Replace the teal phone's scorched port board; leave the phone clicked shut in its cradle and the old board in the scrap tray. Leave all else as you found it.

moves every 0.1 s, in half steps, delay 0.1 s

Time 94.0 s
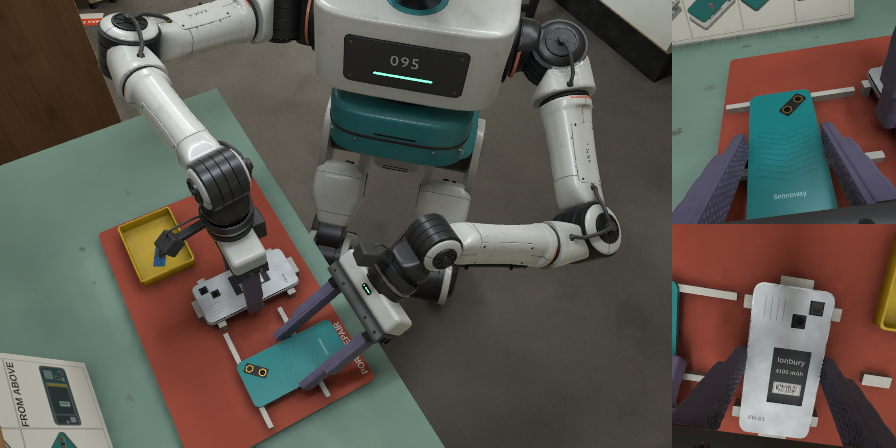C556 R468712364500600500450500587072e427649428 L487712334429557460451500587073e601701384

hold
R500498500
R503488503
R506480504500502500468
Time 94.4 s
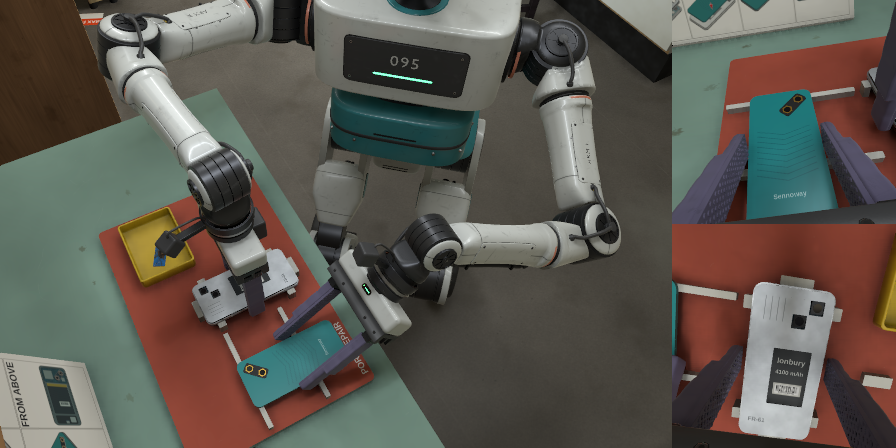C556 R468712365500600500450500587081e427649428 L487712334429557460451500587073e601701384

R505486503
R503496501502500499500
R500500500
R500502500
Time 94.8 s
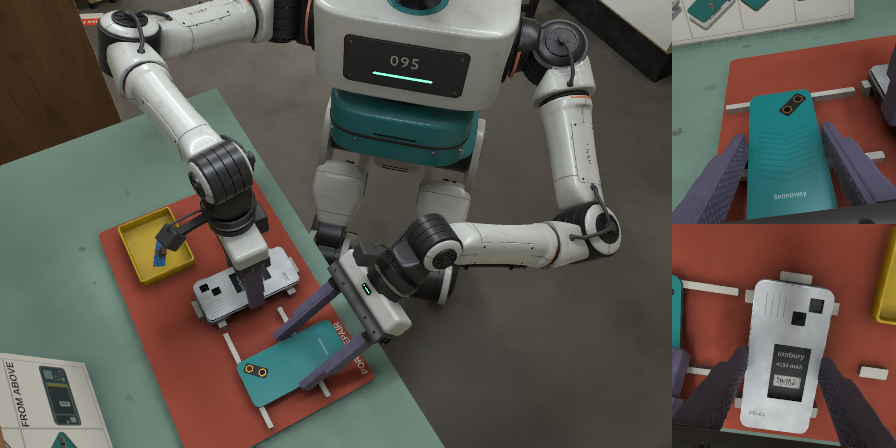C556 R469710365500600500451500587070e428648428 L487712334429557460451500587073e601701384

R500506500
R500510500
hold
hold
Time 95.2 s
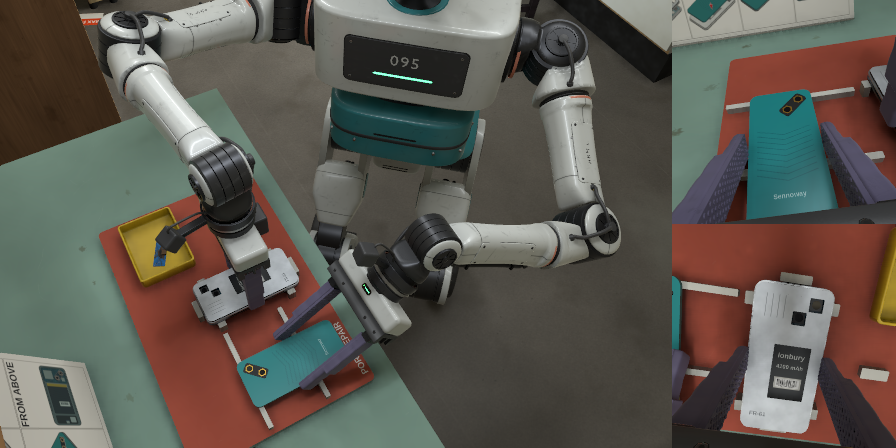C556 R468711365500600500451500587070e428649428 L487712334429557460451500587073e601701384

hold
R503510501
R503516501
R501522502
R500526500
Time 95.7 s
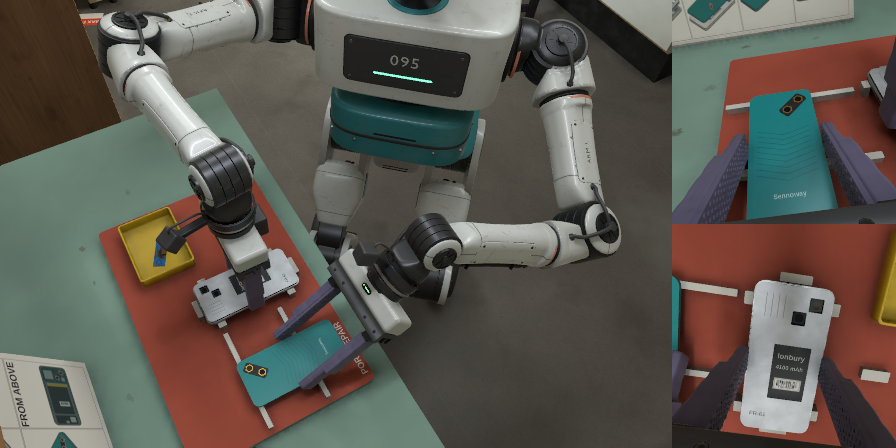C556 R468711365500600500451500587070e427649428 L487711334429557460451500587073e601701384

R500528500
R500528500
hold
hold
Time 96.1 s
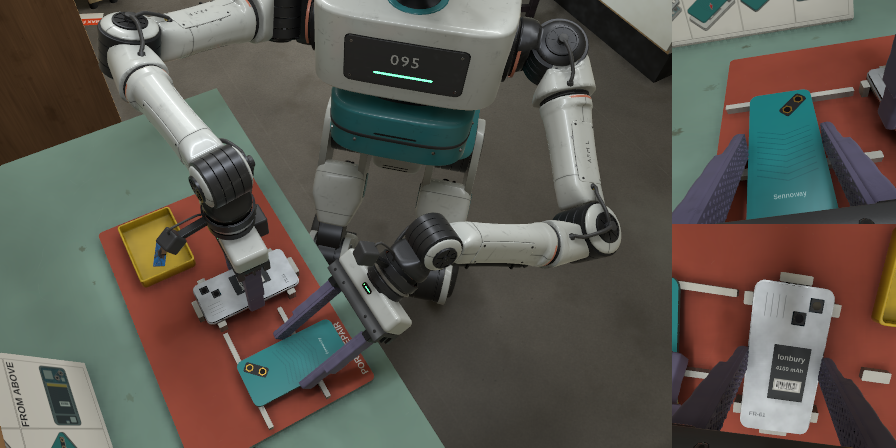C556 R468711365500600500451500587070e427649428 L487711334428557460451500587073e601701384

R501520502
R501512502
R503506501
R503500501
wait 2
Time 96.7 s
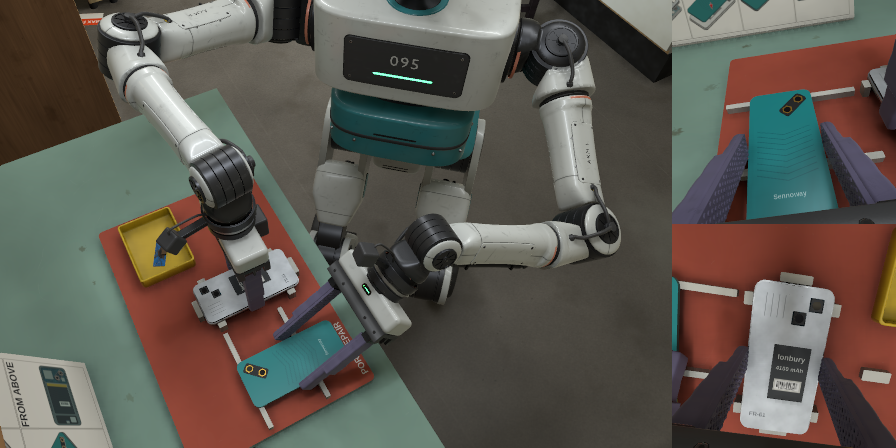C556 R468711365500600500451500587070e427649428 L487712334429557460451500587073e601701384

R503500501499500498516
hold
R503500501502500499500
hold
hold
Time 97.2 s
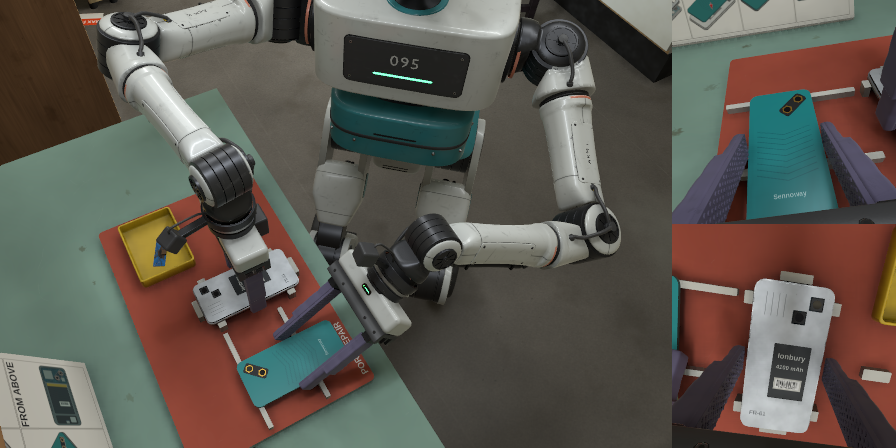C556 R469711365500600500451500587086e427649428 L487712334429557460451500587073e601701384

hold
R498496501
R498490501
R499482498 L500498500
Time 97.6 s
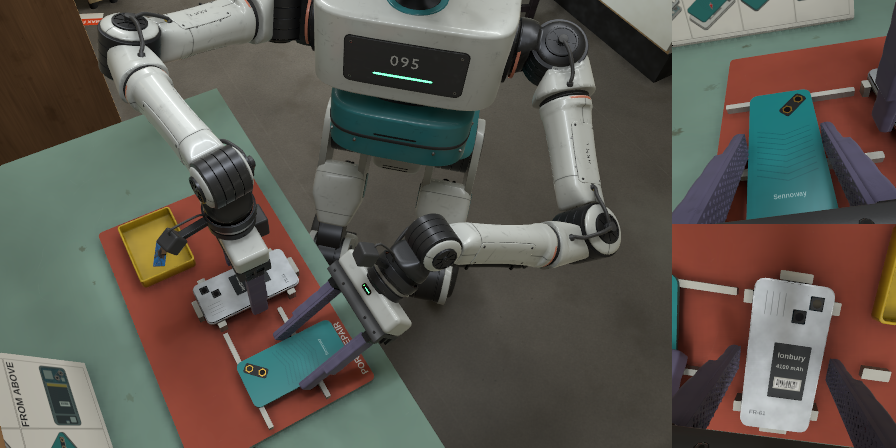C556 R469711365500600501451500587086e428649428 L487712334429557460451500587073e601701384

R502474499 L500494500
R499474503500500500540 L500488500
R494478508498500501540 L500482500
R481478519497500505540 L497480503
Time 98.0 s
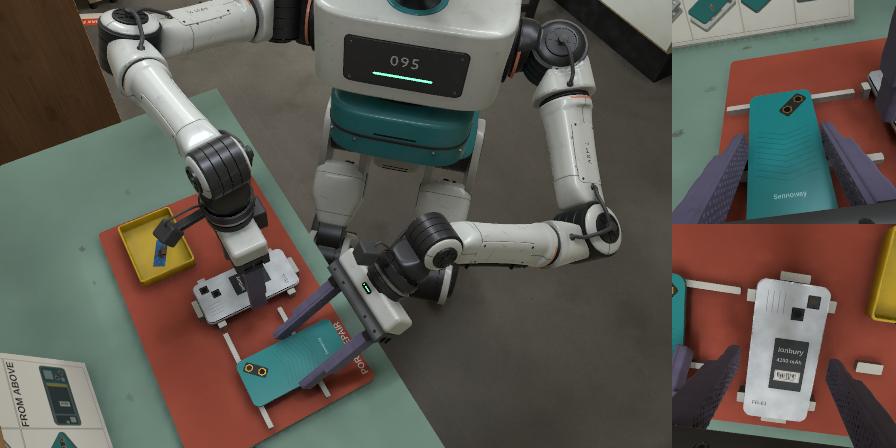C556 R468706365500600500451500587086e428647428 L487710334429557460451500587073e601700383

R464474531495500510540 L494476508
R447474543491500518540 L484478527
R431476553487500523540e460478562 L465486554
R424478557485500526540e458480569 L453494575
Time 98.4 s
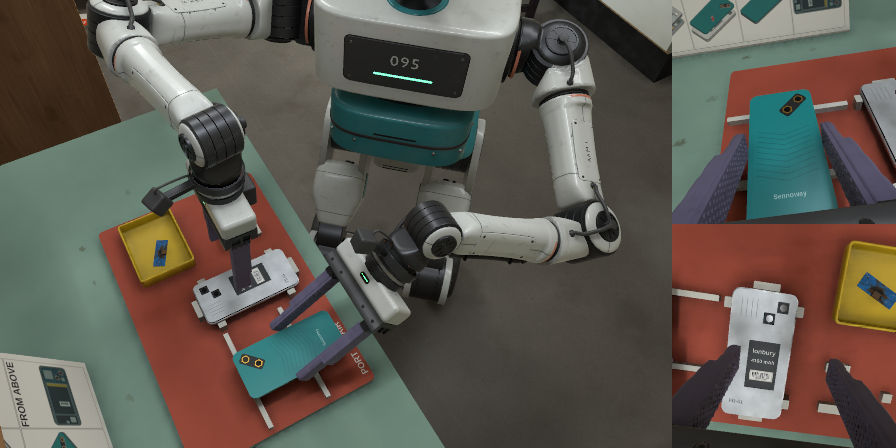C556 R461701372493600496451500587086e423644435 L486705337428557460451499587073e599698382

R422478558486500528540 L444496586
R427480554486500528540 L444500586
R436482549489500525500 L448502583
R449484538491500518500 L459504566
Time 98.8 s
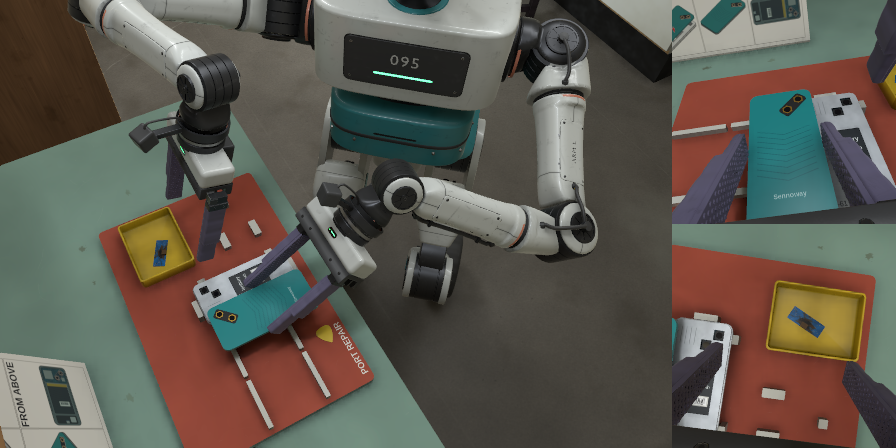C556 R444696384473595484451501587127e413642451 L474705354429557460451500587073e590699383

R466490524494500513500 L474508542
R483494512 L485508520
R495498504 L494506506
hold
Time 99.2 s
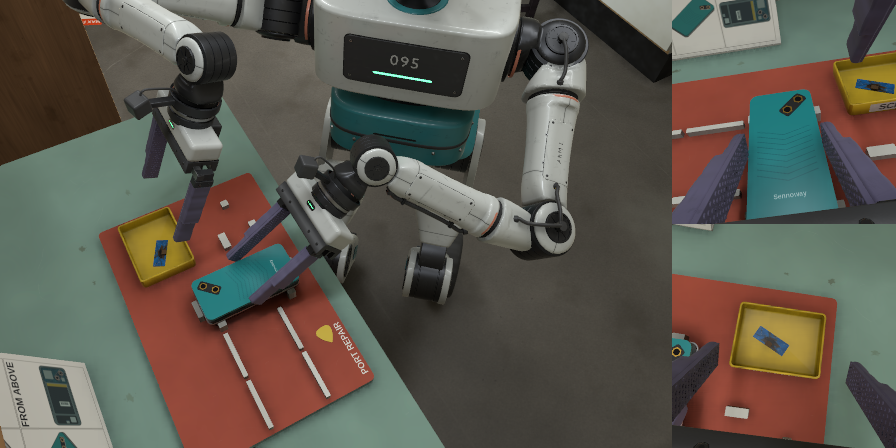C556 R436694390464591478450501587127e409643458 L468706364429557460451500587073e583700384

hold
hold
L503506501
L504512501
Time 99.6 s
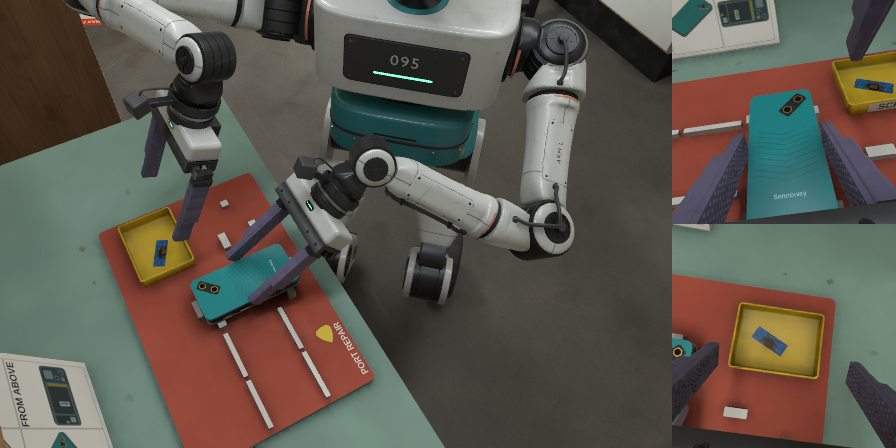C556 R436694390464591479451500587127e410643458 L467706364429557460451500587073e583700384

L503512501
L500510500
L500508500
L503508501500500500500
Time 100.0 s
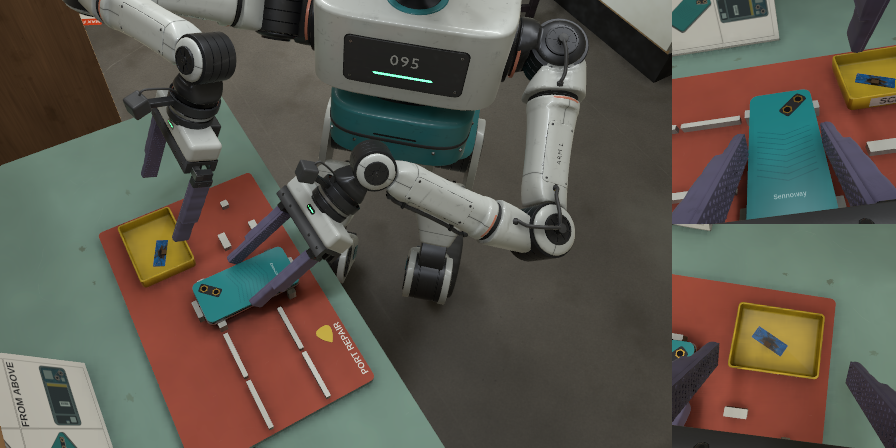C556 R436694390464591479451500587127e410643458 L468709364428557460451500587073e584702384

hold
hold
L503512501
L503520501
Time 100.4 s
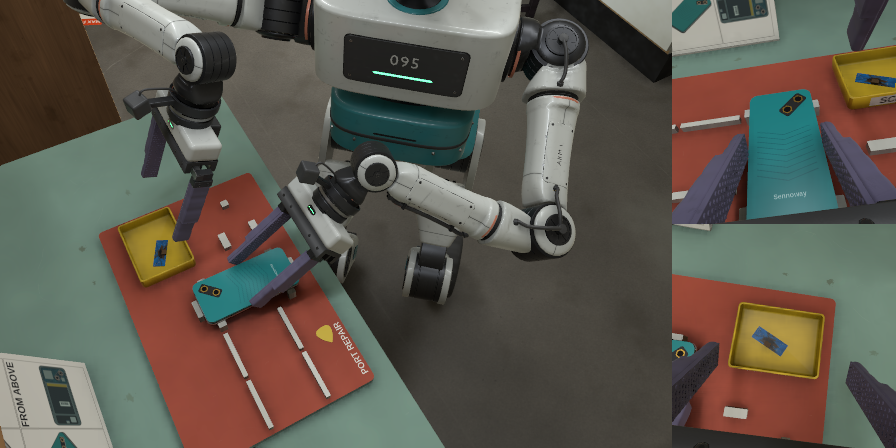C556 R436694390464591479451500587127e410643458 L468709365428556460451500587073e584702385

R500500500 L503526501
L503532501
L503536501
L502538499
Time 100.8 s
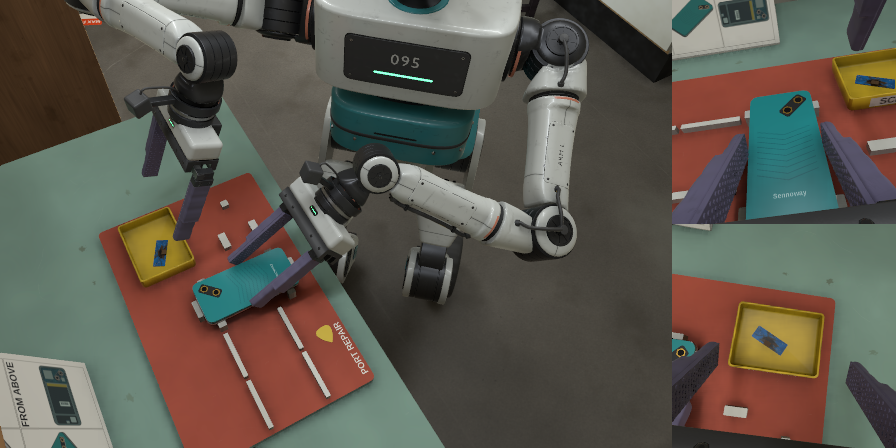C556 R437693390464591479451500587127e410643458 L468709365426554459451500587073e585704385

hold
L502536499
L502530499
L503522501
L502518499
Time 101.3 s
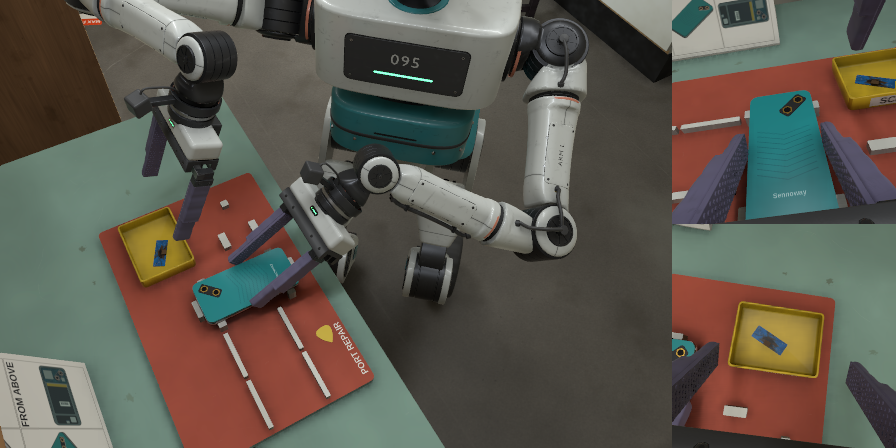C556 R437694390464591479451500587127e410643458 L468709365426554459451500587073e585704385

L502512499
hold
hold
L503508501
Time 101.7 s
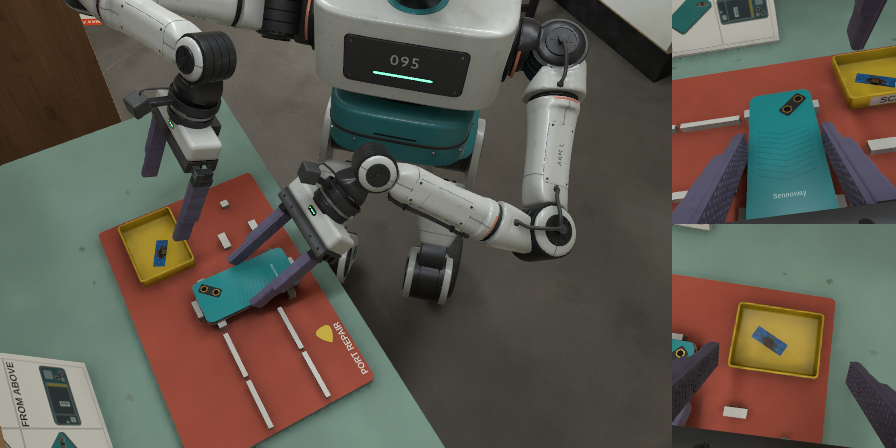C556 R436694390464591479451500587127e410643458 L468709365427556459451500587073e585703385

L503506501503500497510
L503506501503500497509
hold
L500502500
hold
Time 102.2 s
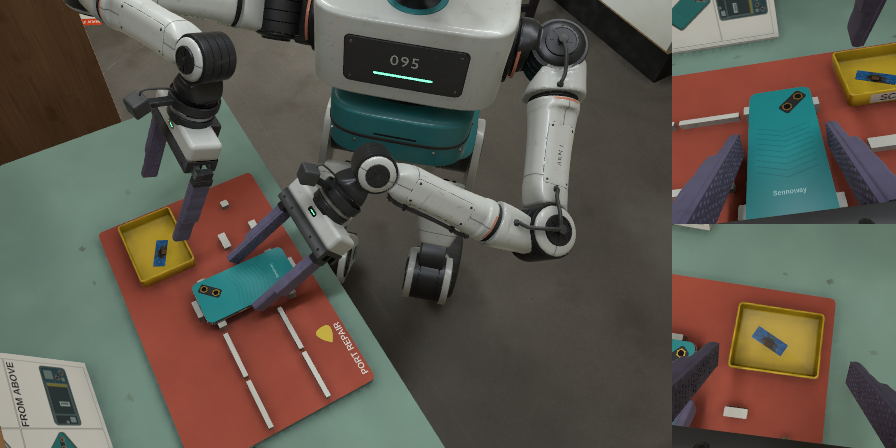C556 R436694390464591479451500587127e410643458 L468710365428557460451500587083e585703385

L497490499501500497500
L497484499
L497488499501500497500
hold
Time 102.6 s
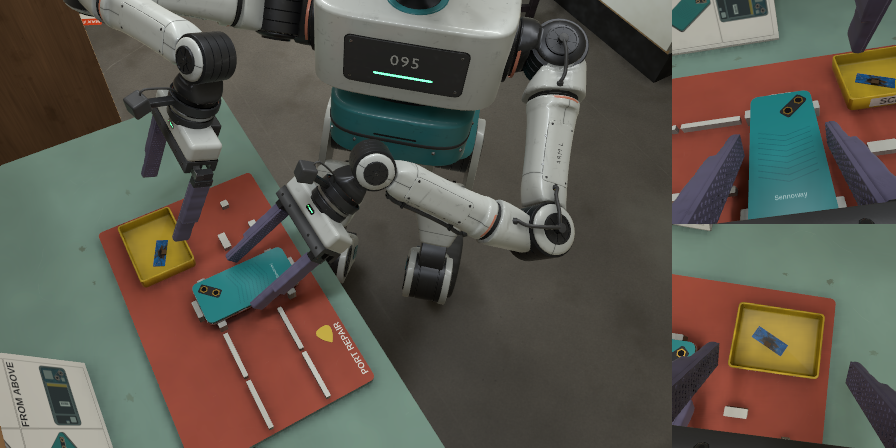C556 R436694390464591479451500587127e410643458 L468708364429558460451500587082e583701384

L500500500
L500500500500500500468
hold
L500500500
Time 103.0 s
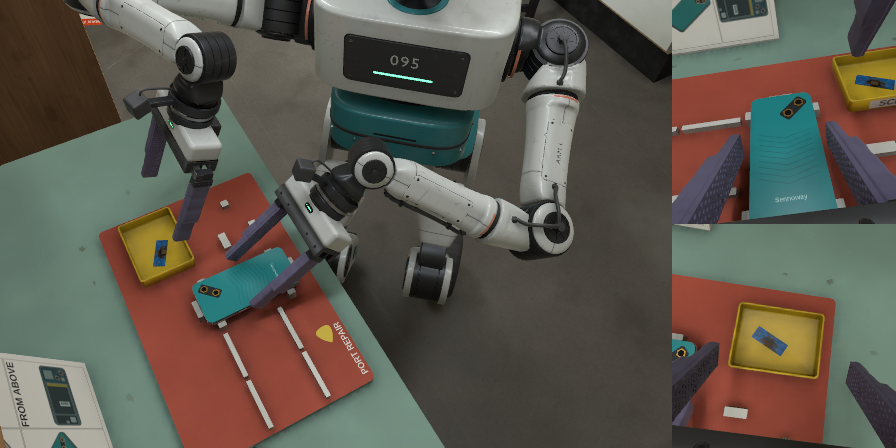C556 R436694390464591479451500587127e410643458 L467707364429559461451500587082e583700384

hold
hold
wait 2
L500506500
L500510500
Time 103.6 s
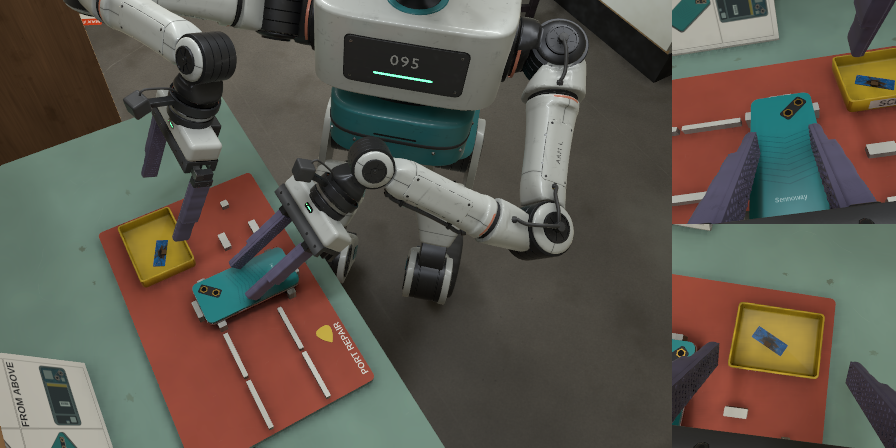C556 R436694390464591479451500587127e410643458 L467707364429559461451500587050e583700384

hold
hold
L502516499
L502526499
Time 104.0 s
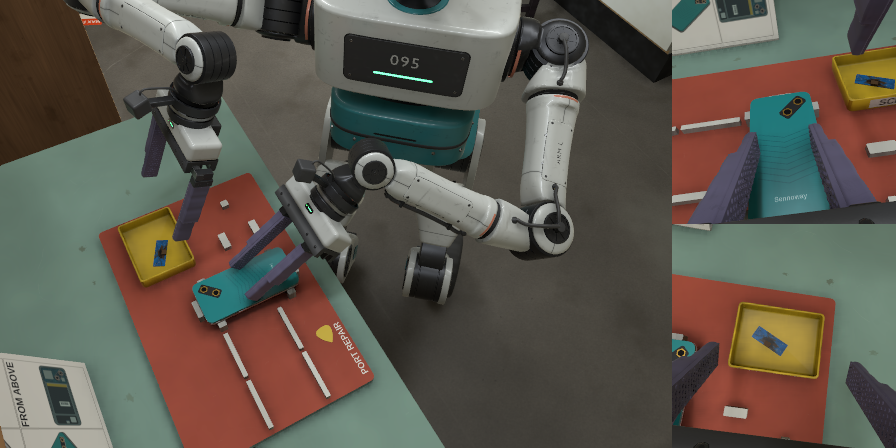C556 R436694390464591479451500587127e410643458 L467708364429558461451500587050e583701384

L502532499
L502540499
L502542499
L502542499
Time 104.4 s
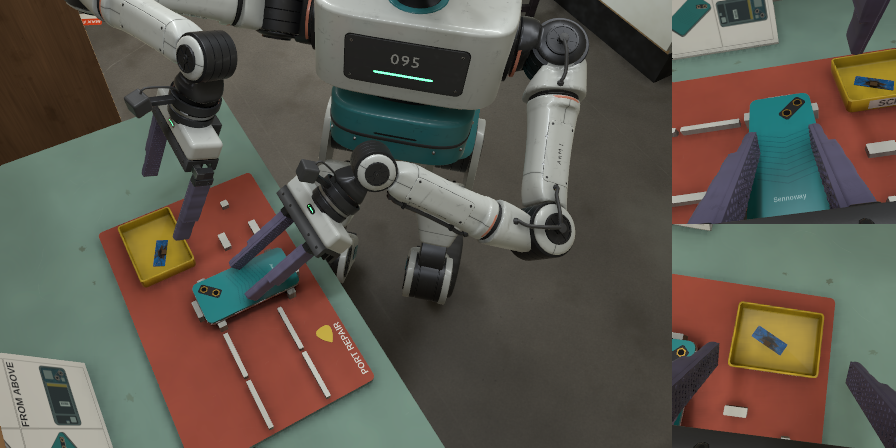C556 R437693390464591479451500587127e410643458 L467708365427555460452500587050e584702385

L503542497
L503540497
L503532497
L504524499
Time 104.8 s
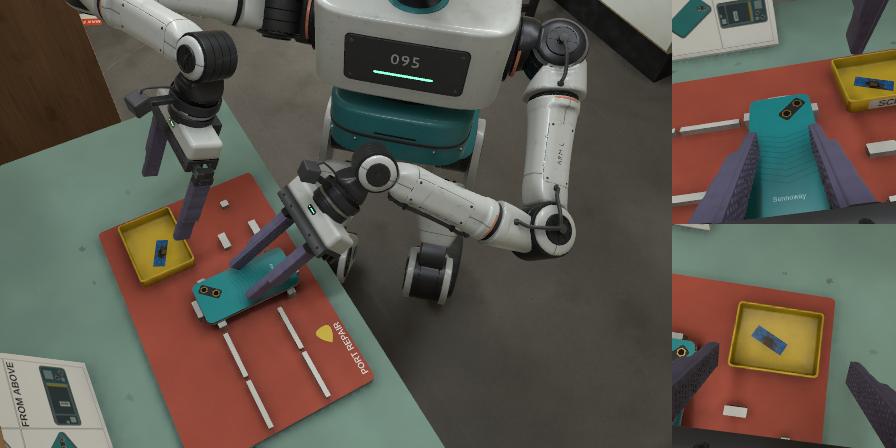C556 R437693390464591479451500587127e410643458 L467708365427555460452500588050e584703385

L502516499
L502508499
L499506498
hold
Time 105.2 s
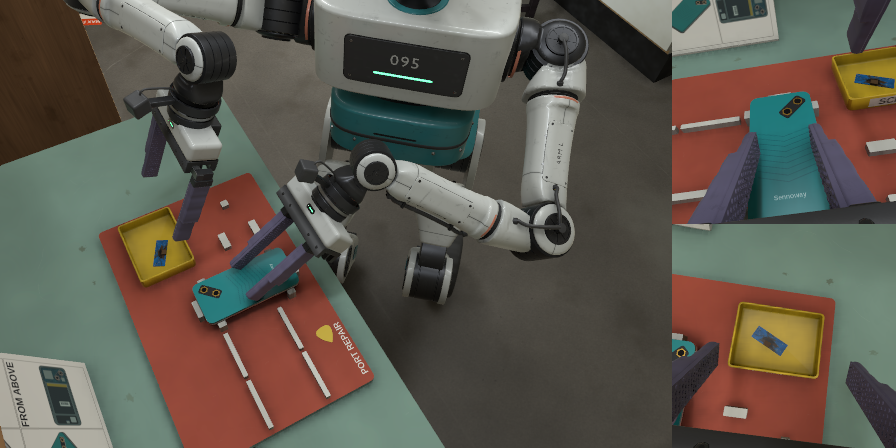C556 R436694390464591479451500587127e410643458 L468708365429558460451500587050e584702384

hold
hold
L502500499
L502496499
L500490500
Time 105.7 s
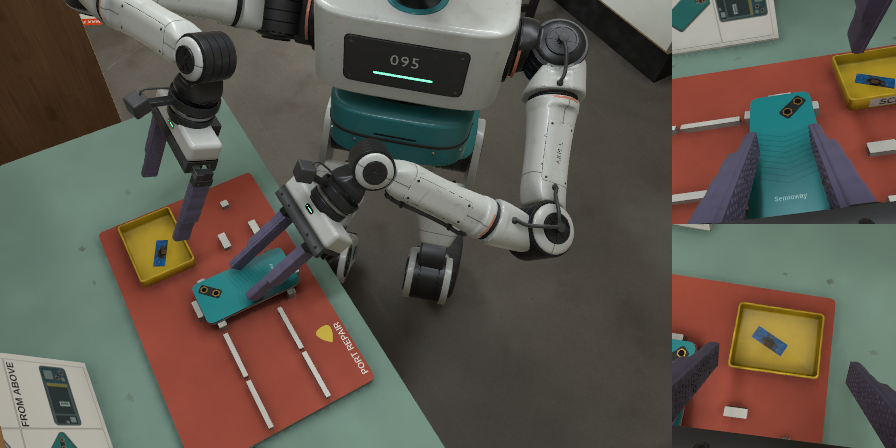C556 R436694390464591479451500587127e410643458 L468708364429558461451500587050e583701384

L498484501
L500480500
L500476500500500500540
L505474503500500500540
